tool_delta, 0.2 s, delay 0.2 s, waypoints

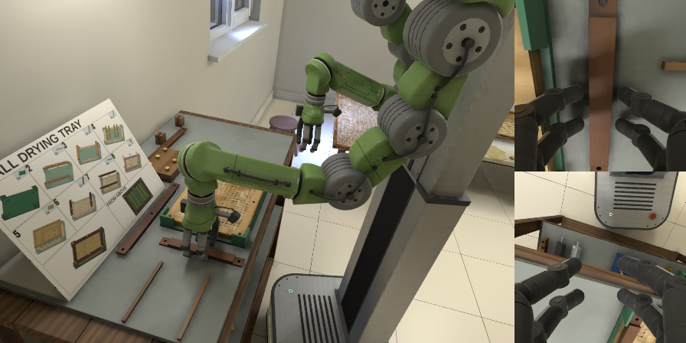R 214 538 974, 0 100 0, 7 0 -100, 35, tips 19 -26 147, 18 25 147, -18 26 147, -18 -25 147. L -78 632 581, 0 100 0, -26 0 -97, 32, tips 18 24 146, 18 -24 146, -18 -24 146, -18 24 146. Base. Camera 665, 5 56 83, 100 -10 0

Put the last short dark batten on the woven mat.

R499500500500501499499t500500500i500500500m500500500r500499500 L499500508500500499484t500491500i500509500m500509500r500495500 B499500500
